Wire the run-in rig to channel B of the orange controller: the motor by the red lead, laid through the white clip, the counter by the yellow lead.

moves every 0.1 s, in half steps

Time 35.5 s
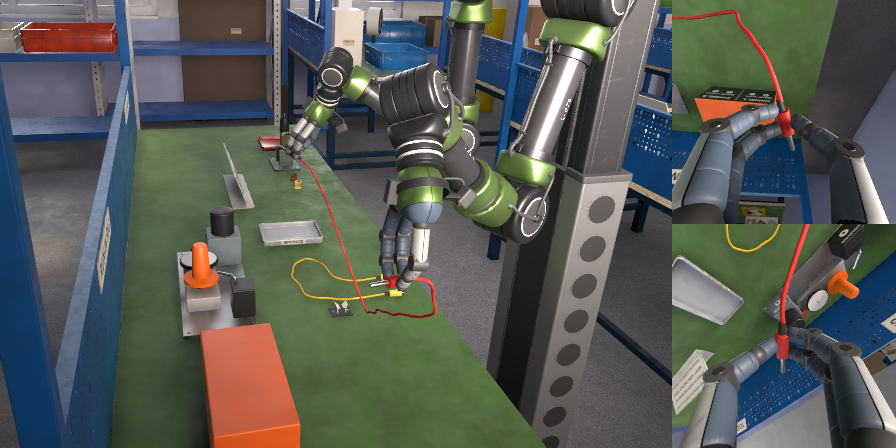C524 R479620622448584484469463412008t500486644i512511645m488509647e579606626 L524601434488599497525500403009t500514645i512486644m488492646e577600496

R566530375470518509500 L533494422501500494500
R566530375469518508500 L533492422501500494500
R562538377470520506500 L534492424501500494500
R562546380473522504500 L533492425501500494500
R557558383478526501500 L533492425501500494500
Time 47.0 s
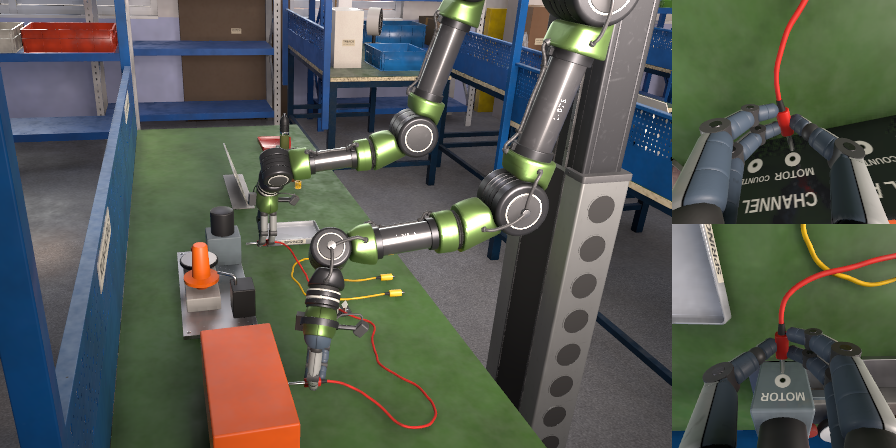C524 R458680622494600498534500406008t500485645i512511645m488509646e550603621 L496681481494600500491500400009t500514644i512486644m488491646e583604515

hold
R500498500
R497498500
R489498498
R482498496499500498500
R475498493
R470498492t500531483i500474485m500470482
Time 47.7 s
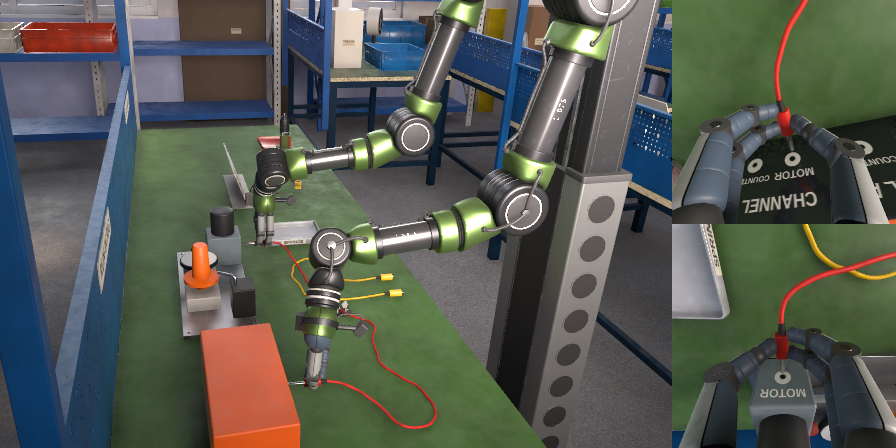C524 R456680621495600498534500406008t500485645i512511645m488509646e547603620 L496681481494600500491500400009t500514644i512486644m488491646e583604515

R466496490
R466498490
R466496490
R467498492
R464496491
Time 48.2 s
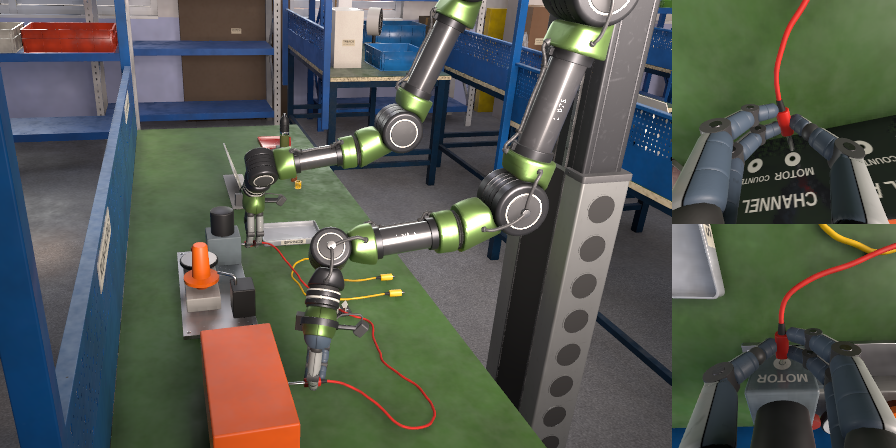C524 R450680620495600498533499406008t500485645i512511645m488509646e540600619 L496681481494600500491500400009t500514644i512486644m488491646e583604515

R464496491
R464496491
R470496492
hold
R482496496t500534479i500475487m500472485 Lt500480491i500508497m500526485
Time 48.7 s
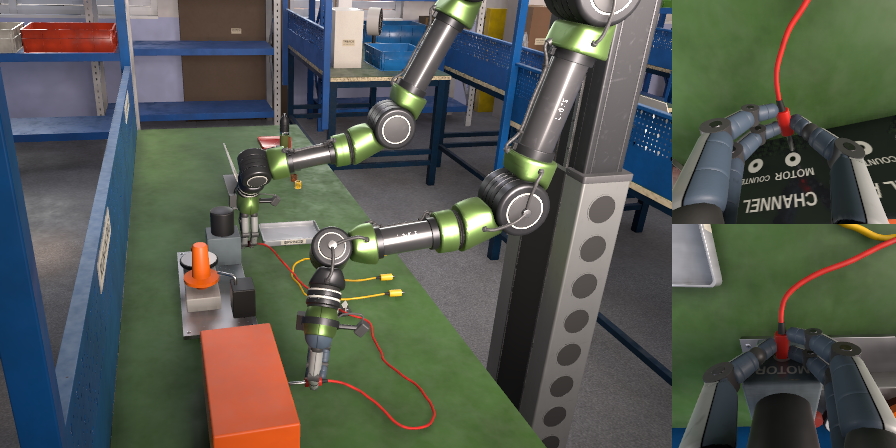C524 R447680619496600498533499406008t500485645i512511645m488509646e535598618 L496681481494600500491500400009t500514644i512486644m488491646e583604515

R489496498
R500496500
R506496501
R508496501
hold
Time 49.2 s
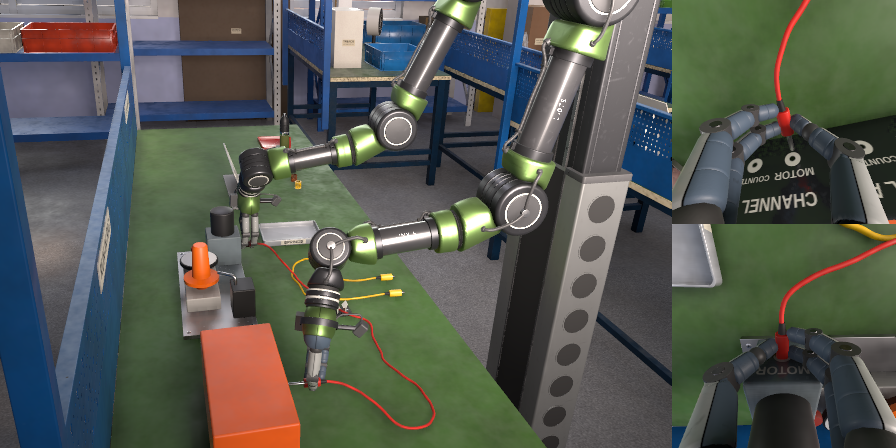C524 R447680619495600498534499406008t500485645i512511645m488509646e537599619 L495681481494600500491500400009t500514644i512486644m488491646e583604515

hold
hold
hold
hold
R506498501
Rt500526486i500481491m500478489
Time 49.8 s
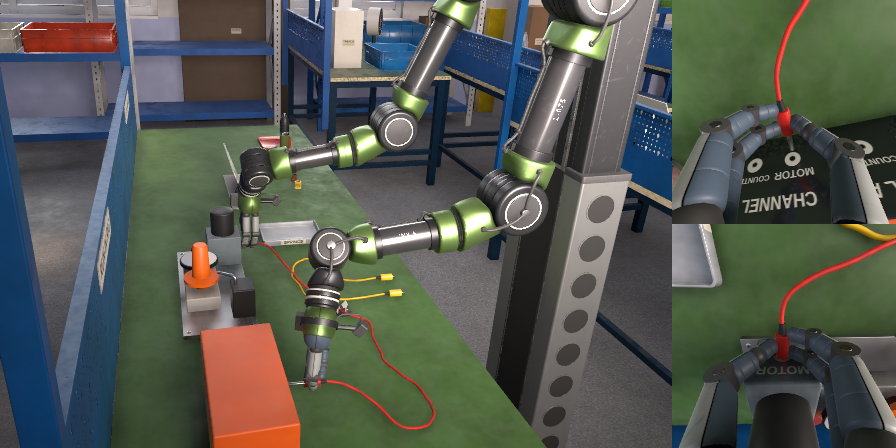C524 R447680619495600497534499406008t500485645i512512646m488510647e538599619 L496681481494600500491500400009t500514644i512486644m488491646e583604515

Rt500509496i500493497m500492497
R506496501t500499500i500501500m500501500
R507488500t500498500i500502500m500502500
R508478501t500497500i500503500m500503500
R517460503t500497500i500504500m500504500
R526444506t500488500i500512500m500516499
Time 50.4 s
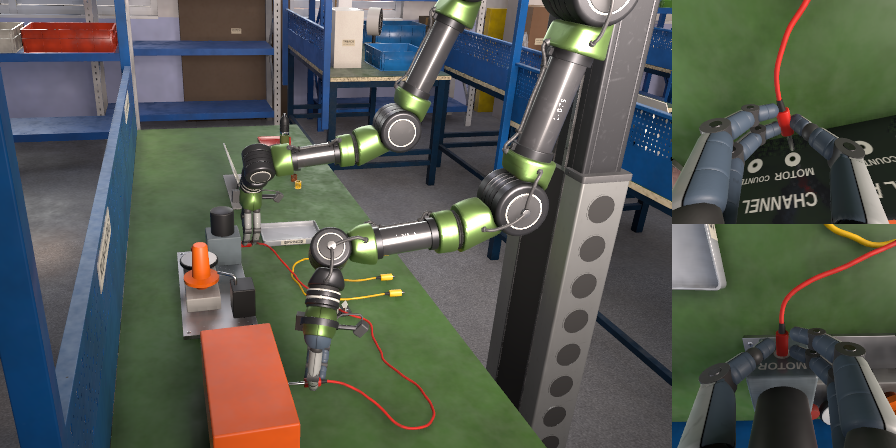C524 R449676619495600498534499406016t500481645i512516646m488514647e540600619 L496681481494600500491500400009t500514644i512486644m488491646e583604515

R548430512497500500500t500480501i500520501m500523500
R573424519493500497500i500520501m500522500
R599426525490504497500
R616436528489510495500
R616452518488526496500
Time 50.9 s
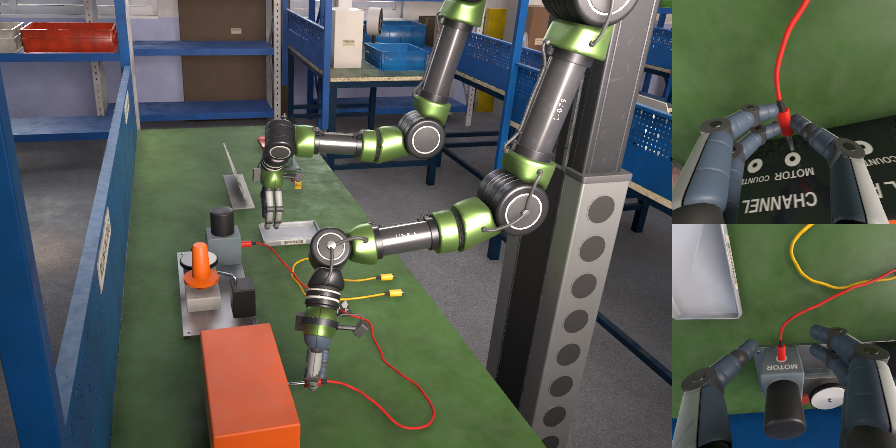C524 R464663623496600493531495405057t500462646i512536647m488537647e555605622 L496681481494600500491500400009t500514644i512486644m488491646e583604515

R605470506488546496500
R590486492486568498500
R578500482486584498500
R570506475483592500500
R566508472480596502500
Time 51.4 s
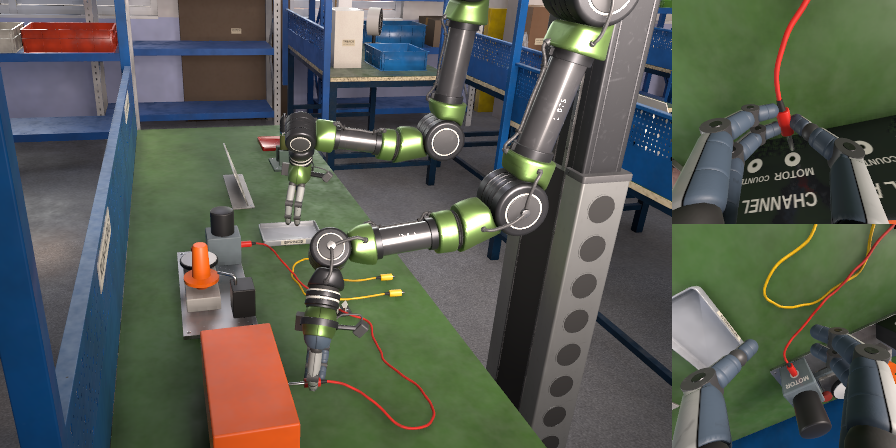C524 R480661621491599486485485402058t500462646i512537647m488537647e567606624 L496681481494600500491500400009t500514644i512486644m488491646e583604515

R569510473478596511500
R569510473479598515500
R569510473481598518500
R568510471481598518500
R568510471480598519500
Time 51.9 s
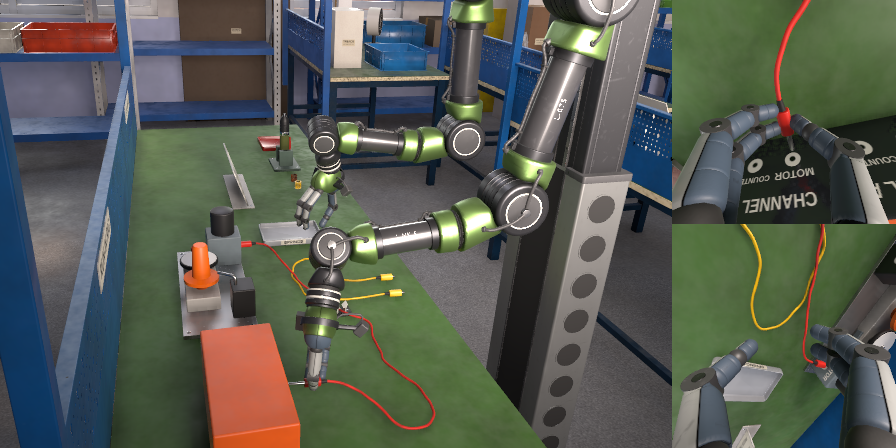C524 R492663615471594485433469433058t500462646i512537647m488537647e580606626 L496681481494600500491500400009t500514644i512486644m488491646e583604515

R568510471477598516500
R566510472479598512500
R565508471483598504500
R564508469485600493500
R562508470486600483500
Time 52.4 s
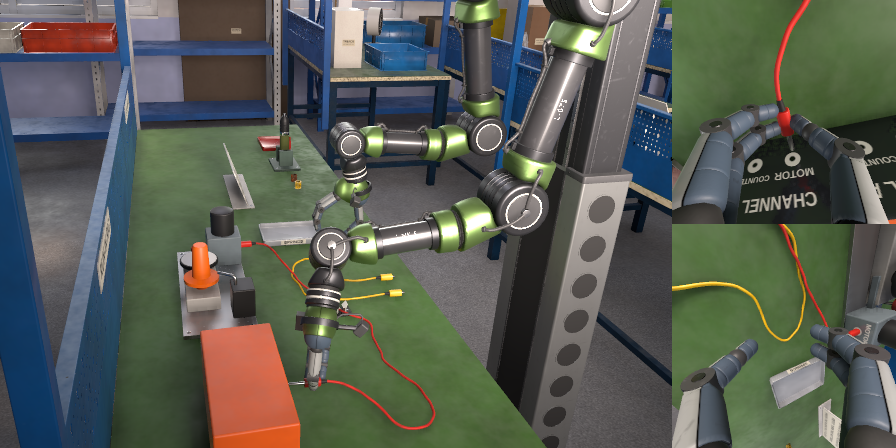C524 R504665609460592498409460490058t500462646i512537647m488537647e593604630 L496681481494600500491500400009t500514644i512486644m488491646e583604515

R562510470487600478500
R562510470490600475500
R562510470493600473500
R562510470495600472500
R562508470494600470500
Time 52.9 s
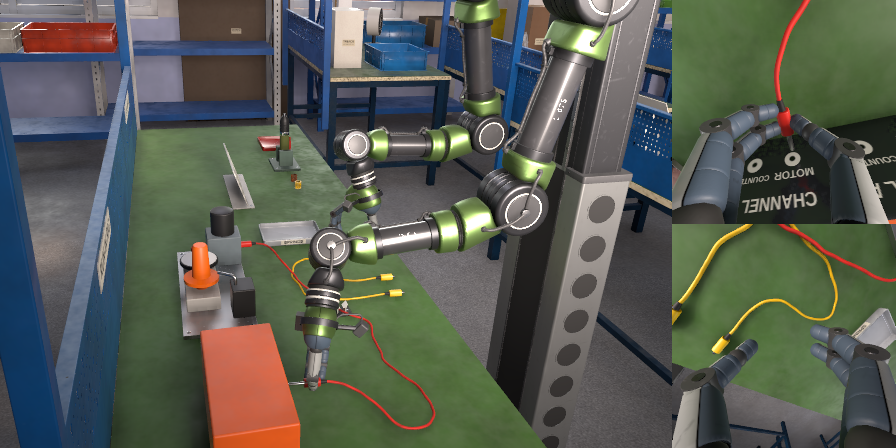C524 R515667604479597514418475551058t500462646i512537647m488537647e594604632 L496681481494600500491500400009t500514644i512486644m488491646e583604515

R561508472490600473500
R561508472487600478500
R562512473486598483500
R565518478486588490500
R567530487485574493500
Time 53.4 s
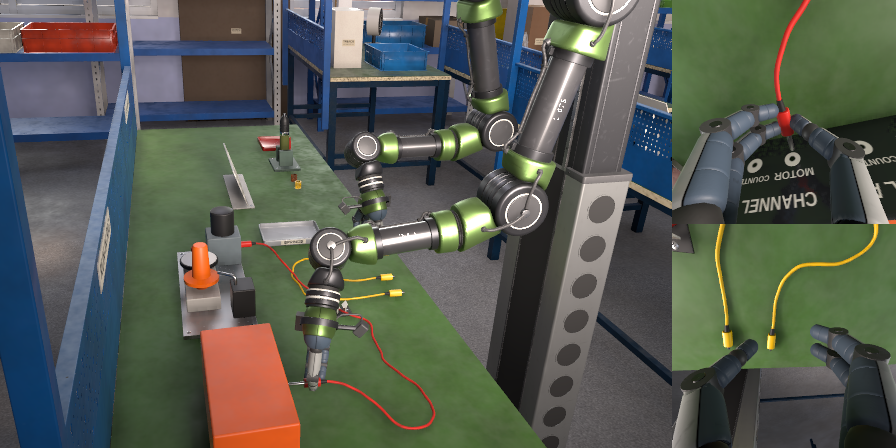C524 R527670599501599512462489592058t500462646i512537647m488537647e601602633 L496681481494600500491500400009t500514644i512486644m488491646e583604515

R566544497487552495500
R563554506488530496500
R553552509488514496500
R541544510487506499500
R525528507490502500500
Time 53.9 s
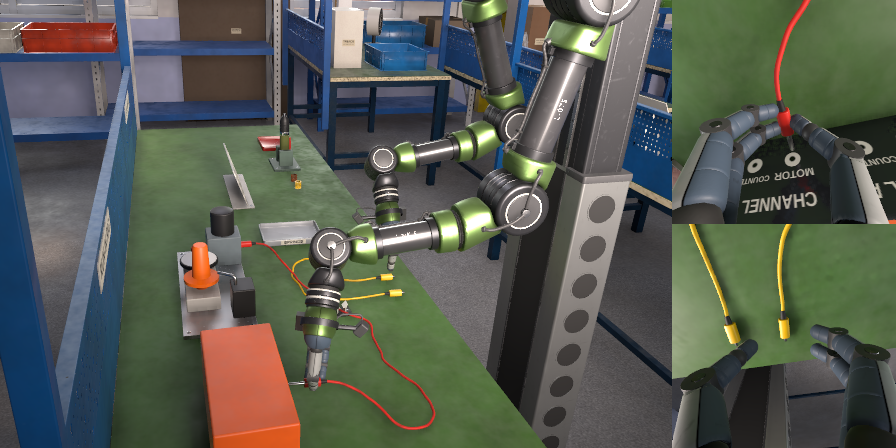C524 R537678599505600504480497598058t500462646i512537647m488537647e611598634 L496681481494600500491500400009t500514644i512486644m488491646e583604515

hold
hold
hold
hold
L498498501
L496496501500498500500
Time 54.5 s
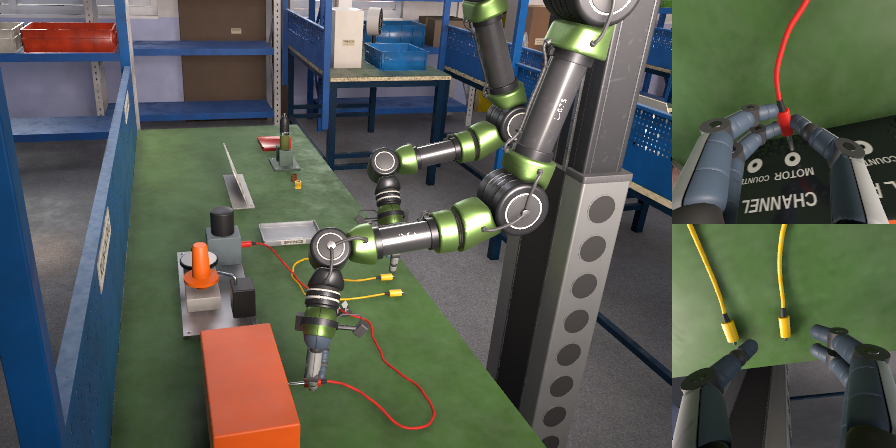C524 R539680600505600502480499598058t500462646i512537647m488537647e612597633 L496681481494600500491500400009t500514644i512486644m488491646e583604515

L490496503
L481494501501496502500
L473496500501496502500
L468496496
L467498494
